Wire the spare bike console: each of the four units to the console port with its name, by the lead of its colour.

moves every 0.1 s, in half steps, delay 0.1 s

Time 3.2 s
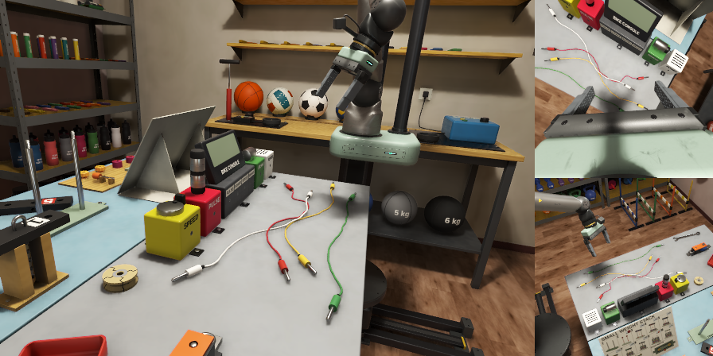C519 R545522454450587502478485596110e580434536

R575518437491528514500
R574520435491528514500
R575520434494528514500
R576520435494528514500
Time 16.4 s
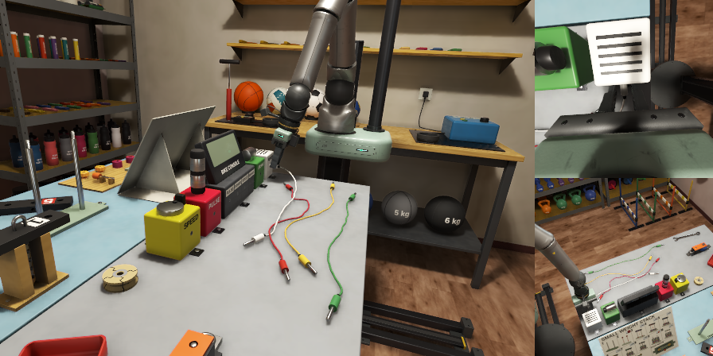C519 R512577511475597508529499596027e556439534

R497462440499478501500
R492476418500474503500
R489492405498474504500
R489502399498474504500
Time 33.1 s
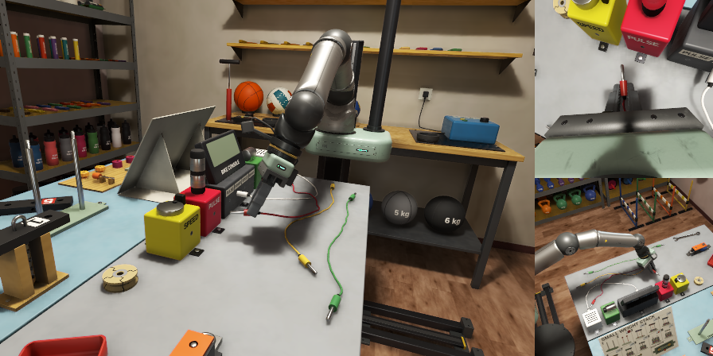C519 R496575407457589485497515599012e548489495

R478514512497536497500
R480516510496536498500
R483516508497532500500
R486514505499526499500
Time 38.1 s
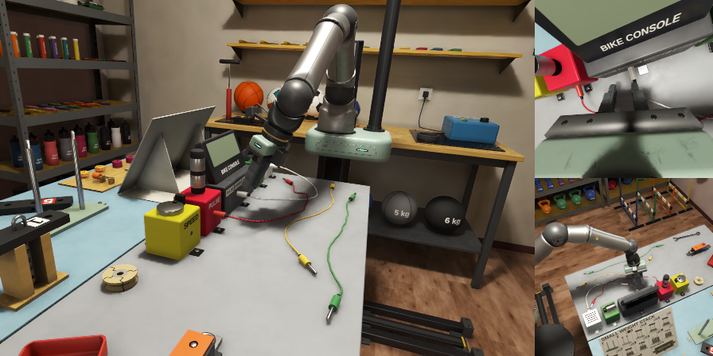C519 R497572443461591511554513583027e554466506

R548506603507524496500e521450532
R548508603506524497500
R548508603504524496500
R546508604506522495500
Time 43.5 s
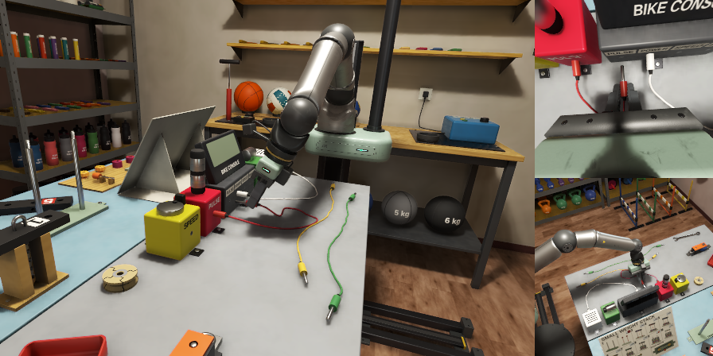C519 R496580429461591512530500596012e549484497

R489500502500500503500
R486500505
R486500505
R481500506
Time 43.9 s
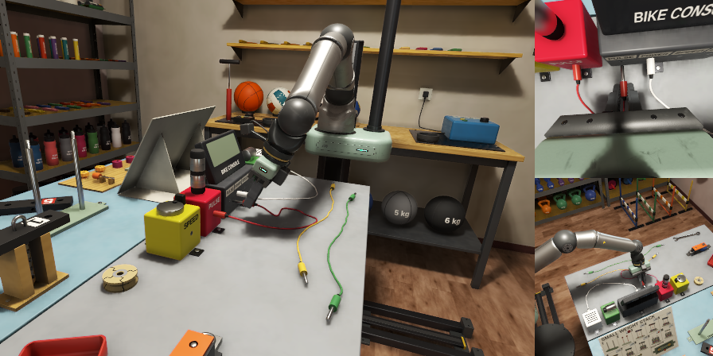C519 R494580430460591512529500596012e548484497

R481500506
R478500506
R477500507501500501500
R476500509503502503500
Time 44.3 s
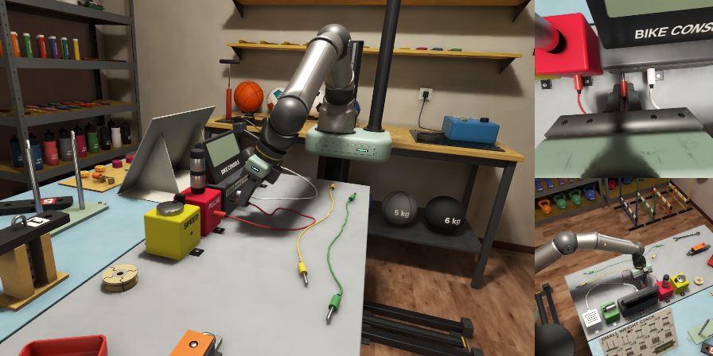C519 R489580432460591513530500596012e546485498

R474500510501502504500
R473498512503502506500
R468498513503502506500
R467498514503502506500
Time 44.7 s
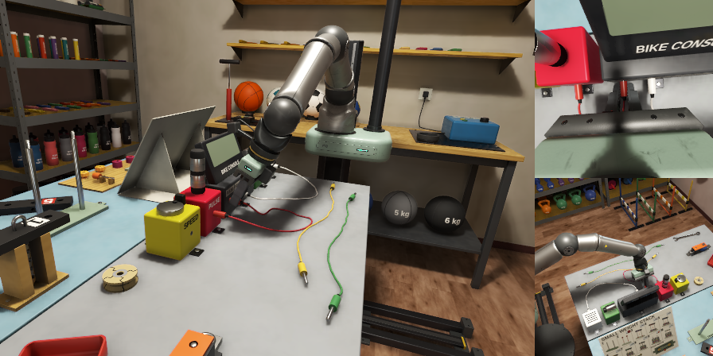C519 R486580433459590514530499595012e544486498

R461498517
R457498518e483502505
R452498519
hold
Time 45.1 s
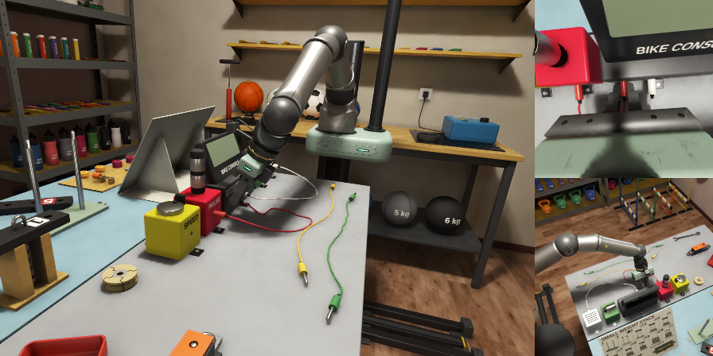C519 R486580433459590513530499596012e543486498

hold
R470498511501502504500
R486500505499500501500
R496500501499500501500
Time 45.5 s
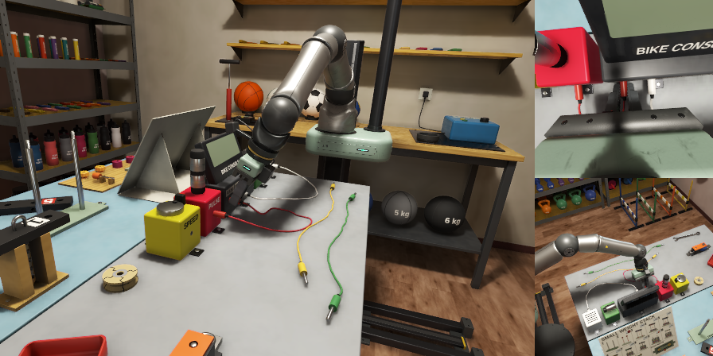C519 R486580433460591513530500595012e543485498

R501500499
R501500499
R500500500500500500515
hold
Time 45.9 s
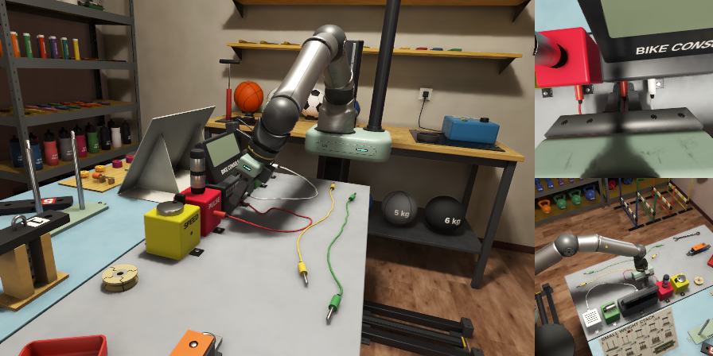C519 R486580433460591513530500595017e543485498

hold
hold
hold
hold
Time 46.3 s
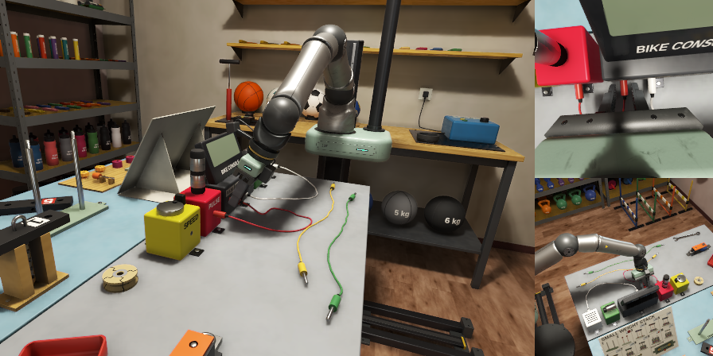C519 R487580432460591513530500595027e544485498

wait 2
R504484499
R509468495500498500500
R512466486500488500500
R515474478499476501500
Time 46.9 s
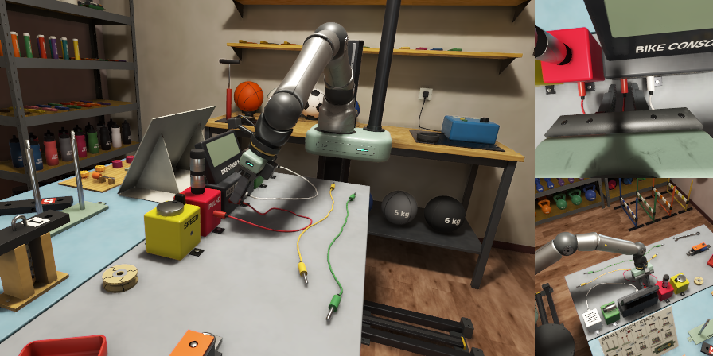C519 R488575431459591511526500597027e545482499

R518480470499468501500
R521486467499464501500
R520494463499464501500
R521496461499464501500
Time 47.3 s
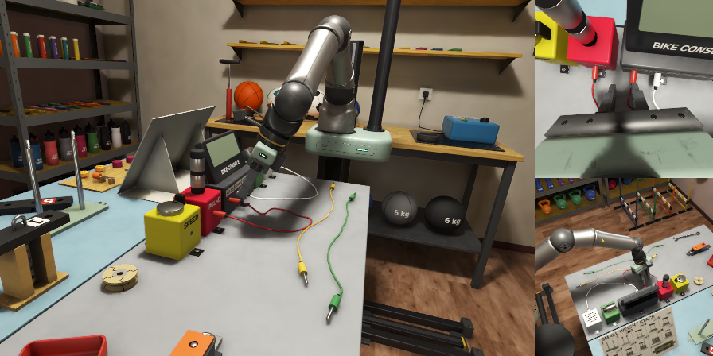C519 R492572425457590501504501600027e547478500

R521498461499462501500
R521500461499462501500
R521502461499464501500
R521504461499464501500
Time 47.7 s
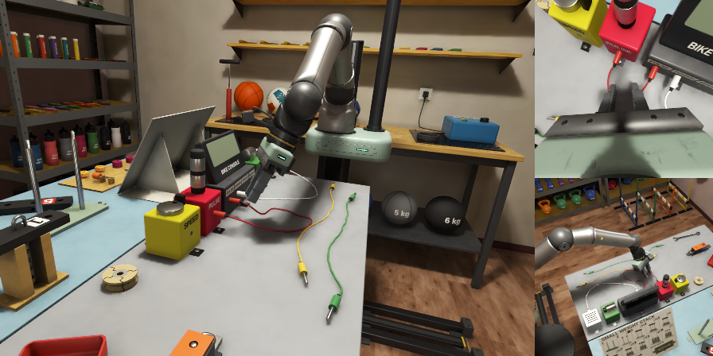C519 R497571416458590488475502597027e547478500

R521504461499462501500
R523502463499462501500
R521504464499464501500
R523504463499464501500
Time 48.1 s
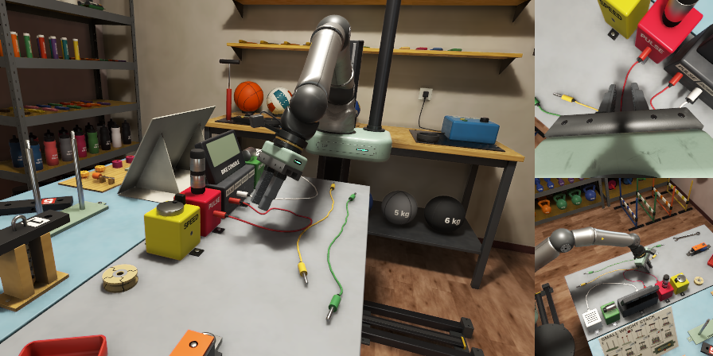C519 R502572408462589475449502586027e545479500

R523504460499462501500e476514503
R523502463499462501500
R521504464497464500500
R523504463497464500500
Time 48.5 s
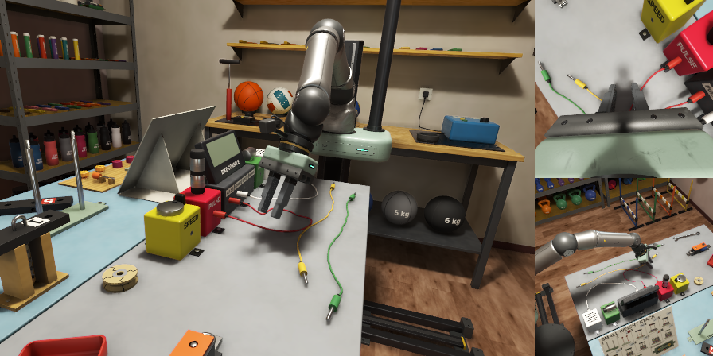C519 R507573399470589465426502568027e541483500

R524506461499462501500
R524506464499462501500
R526506466499462501500
R523506466499464501500
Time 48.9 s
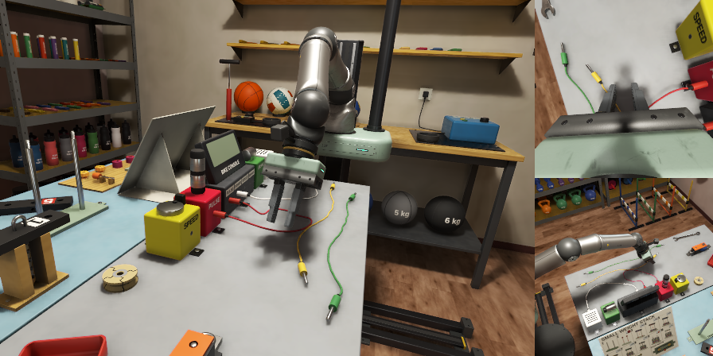C519 R512574391480588457410502544027e536489500

R524510464499464501500
R526512466497462500500
R524512467497462500500
R524514467499464501500
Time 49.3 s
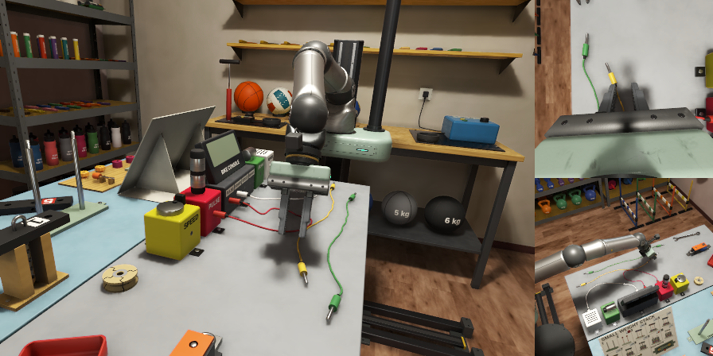C519 R518576384493587452401501517027e534500497

R522514471499468501500
R516512479499474501500
R506506489499484501500
hold
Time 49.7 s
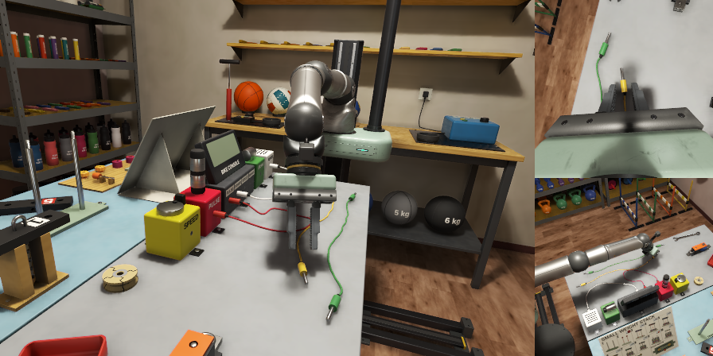C519 R522579378503587451400500495027e536512495

R501500499
hold
R500504500
R500516500497500500500
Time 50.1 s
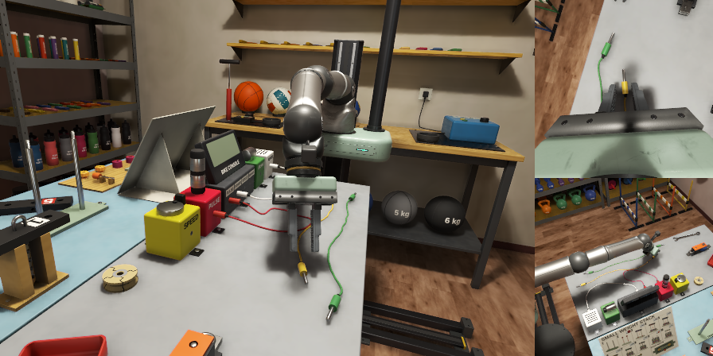C519 R522579378503587451400500494027e537512494

R499528499
R499534499494498500500
R500534497494498500500
R499524499
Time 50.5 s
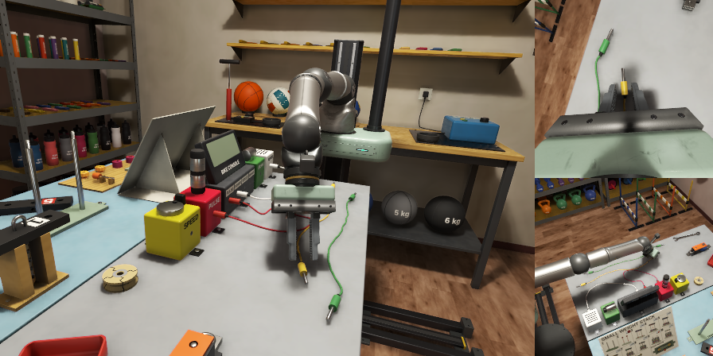C519 R522585378504585448400500492027e535515495

R501514499
R500506500
hold
hold
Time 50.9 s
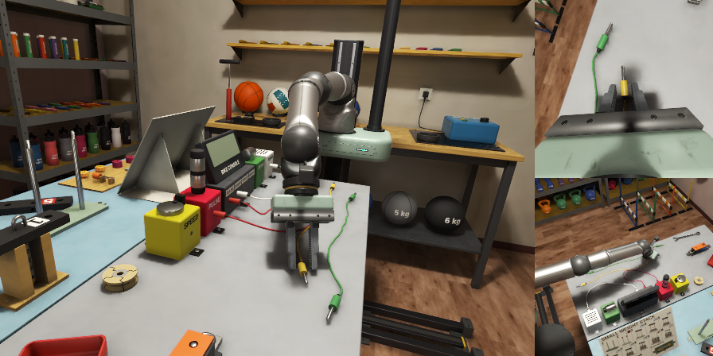C519 R522588377504585447400500493027e535516495

R500500500500500500473
hold
hold
hold
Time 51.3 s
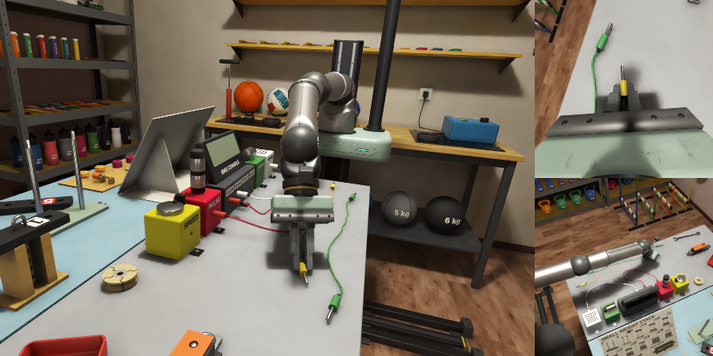C519 R522588377504585447400500493011e535516495

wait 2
R497488500
R496476501499502499500
R494470503494512497500
R493472501492522494500
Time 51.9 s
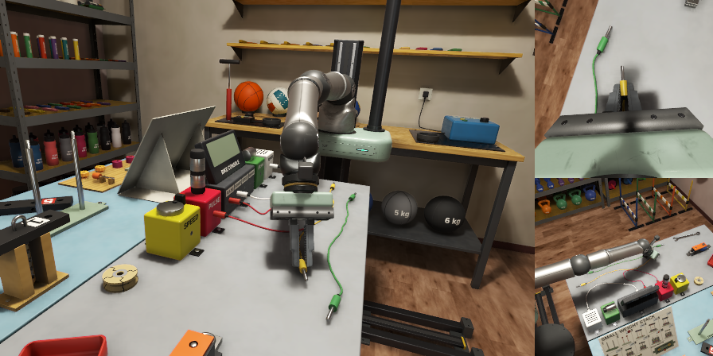C519 R521585378504584447400501495011e533511496

R491474502489528491500
R490474504488530490500
R486474505488532490500
R483478502488534490500
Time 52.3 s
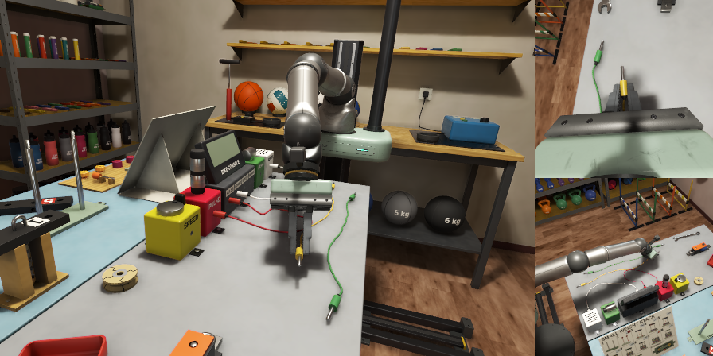C519 R519579378497579439402508516011e532500498

R480482502489532491500
R479484503489532491500
R477486505488534490500
R476490506486534491500
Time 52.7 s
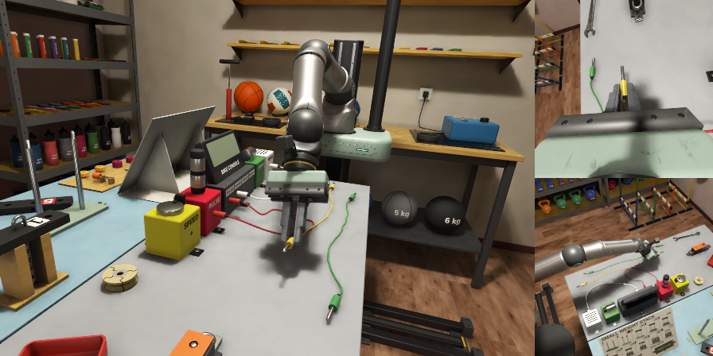C519 R514575379487574434410518539011e537492498

R473492506488532492500
R474494505489532491500
R474496505488534490500
R473498506488534490500
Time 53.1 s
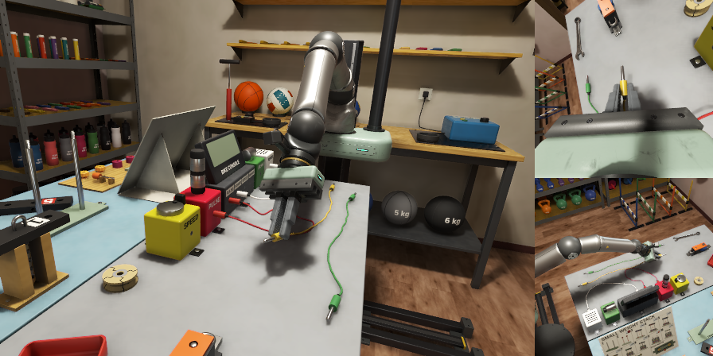C519 R509573380475569432424529558011e546489496

R471498504488534490500
R473500506486534491500
R473502506488532492500
R473502506489532491500
